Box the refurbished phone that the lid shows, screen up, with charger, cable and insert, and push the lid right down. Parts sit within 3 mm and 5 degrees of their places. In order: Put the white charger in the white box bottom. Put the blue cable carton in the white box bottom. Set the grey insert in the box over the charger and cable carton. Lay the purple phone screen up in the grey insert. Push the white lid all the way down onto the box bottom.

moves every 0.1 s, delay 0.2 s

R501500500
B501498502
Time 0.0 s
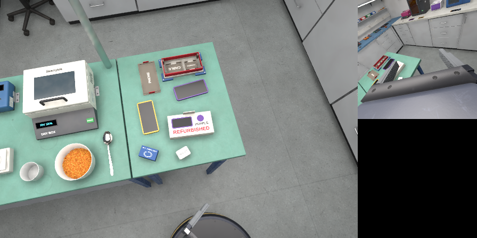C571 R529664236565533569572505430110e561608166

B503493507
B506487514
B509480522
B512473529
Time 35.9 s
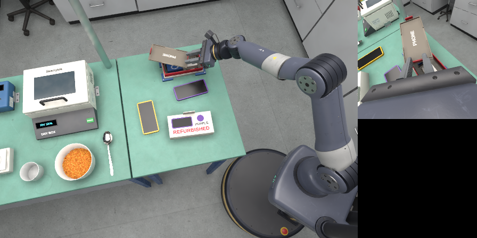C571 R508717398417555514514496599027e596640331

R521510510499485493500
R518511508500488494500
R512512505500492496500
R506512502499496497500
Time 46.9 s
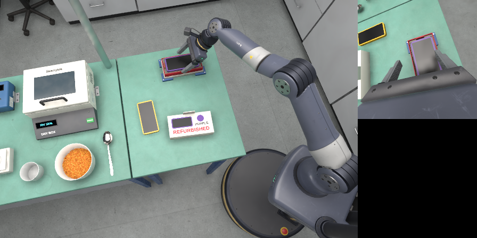C571 R501721393437577489482499598095e587653335

R507491447500501502507
R507493444500501502500
R508496444499501502500
R508498445499501502500
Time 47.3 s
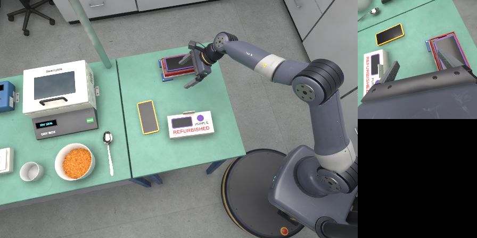C571 R503716373434575490484499599109e591636322

R508500445499501502500
R507502445500501502500
R507506447500501502500
R507510451499501502500
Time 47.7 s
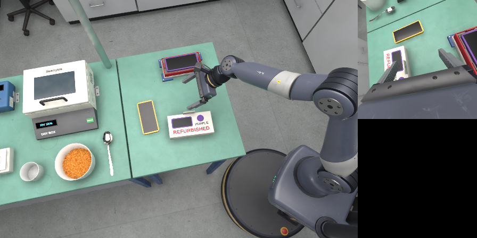C571 R506715349432572491486499599109e596624308

R505514462
R503518478
R502519491500500501500
R501519497
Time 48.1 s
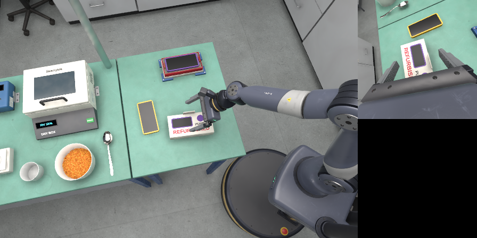C571 R509720329430571492488499599109e598619299

R501517499500500500500
R501515500
R501510500
R501505500
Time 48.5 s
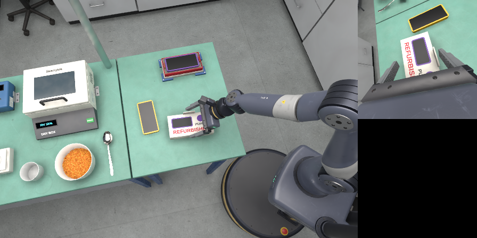C571 R509728326429570492488499599109e594622300

hold
hold
hold
R501503500
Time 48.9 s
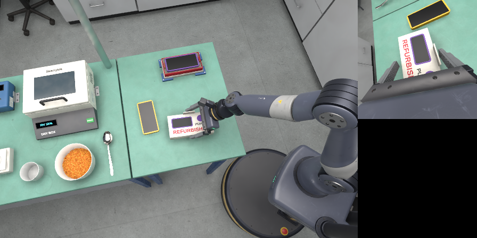C571 R509731326429570492488499599109e592623302

R500508500
R500510500
R501508500
R501504500
R501501500
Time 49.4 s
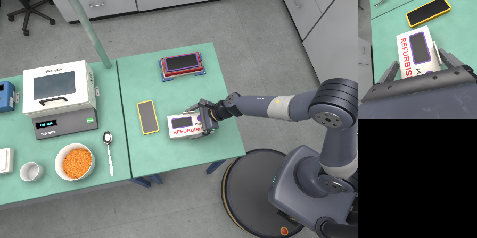C571 R509733326430570492488499599109e591625303

hold
R501499500500500500497
hold
hold
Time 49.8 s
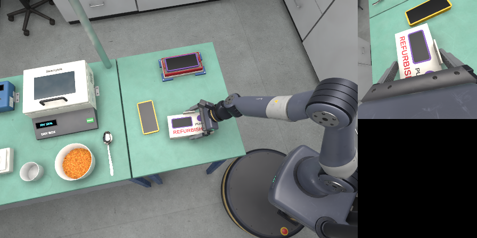C571 R509735326430571492488499599109e590626303

hold
hold
hold
R501500500500500500497
hold
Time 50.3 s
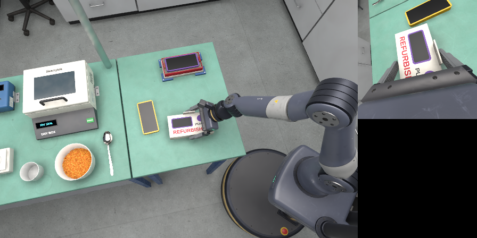C571 R509735326430571492488499599106e590626303

R501499500500500500497
hold
R501499500500500500497
hold
